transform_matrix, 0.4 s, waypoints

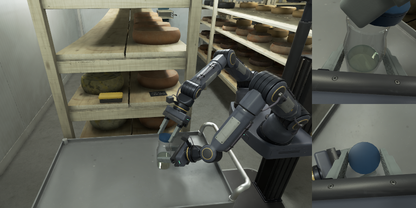R 642 238 1019, 52 36 -78, 58 -82 0, 58. L 646 240 918, 74 -52 -43, -58 -82 0, 68. Camera 752 930 1569, -9 -87 -49, -100 10 0
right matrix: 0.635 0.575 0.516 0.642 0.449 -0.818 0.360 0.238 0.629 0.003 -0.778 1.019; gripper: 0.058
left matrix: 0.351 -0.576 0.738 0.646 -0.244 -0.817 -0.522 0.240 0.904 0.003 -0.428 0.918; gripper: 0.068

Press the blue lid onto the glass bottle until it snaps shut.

right matrix: 0.605 0.575 0.551 0.641 0.429 -0.818 0.382 0.234 0.671 0.005 -0.742 1.011; gripper: 0.048
left matrix: 0.351 -0.576 0.738 0.646 -0.244 -0.818 -0.522 0.241 0.904 0.003 -0.428 0.917; gripper: 0.058
